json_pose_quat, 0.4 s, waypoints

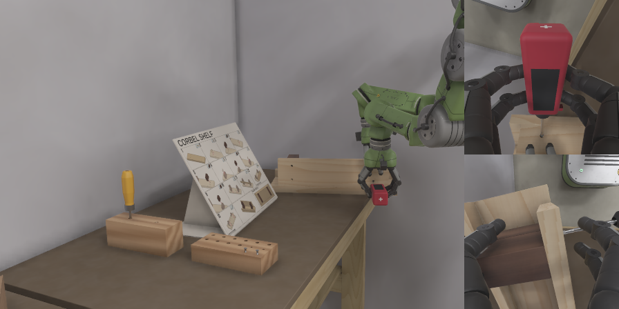R 363 -353 92, -16 -4 -99, -5 100 -3, 88, tips 18 -52 147, 18 52 146, -18 52 147, -18 -68 143. L 324 -177 53, 3 -19 -98, 97 26 -2, 34, tips 19 28 142, 18 -22 141, -18 -22 139, -18 28 144. Base. Camera 102 1188 420, 47 -87 -17, -88 -47 -4
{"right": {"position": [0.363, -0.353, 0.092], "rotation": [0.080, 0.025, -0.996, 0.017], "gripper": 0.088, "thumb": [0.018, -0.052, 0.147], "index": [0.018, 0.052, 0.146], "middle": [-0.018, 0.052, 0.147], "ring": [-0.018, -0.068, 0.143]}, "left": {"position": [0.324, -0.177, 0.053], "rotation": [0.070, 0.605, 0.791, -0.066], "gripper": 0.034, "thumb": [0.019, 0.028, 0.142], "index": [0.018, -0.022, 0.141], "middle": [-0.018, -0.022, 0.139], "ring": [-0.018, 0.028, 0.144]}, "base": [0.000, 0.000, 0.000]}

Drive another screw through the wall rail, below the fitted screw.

{"right": {"position": [0.358, -0.341, 0.085], "rotation": [0.087, 0.032, -0.996, 0.004], "gripper": 0.089, "ring": [-0.018, -0.012, 0.141]}, "left": {"position": [0.331, -0.190, 0.059], "rotation": [0.081, 0.608, 0.787, -0.062], "gripper": 0.019, "thumb": [0.019, -0.025, 0.107], "index": [0.018, 0.037, 0.089], "middle": [-0.018, 0.036, 0.094], "ring": [-0.018, -0.038, 0.084]}}
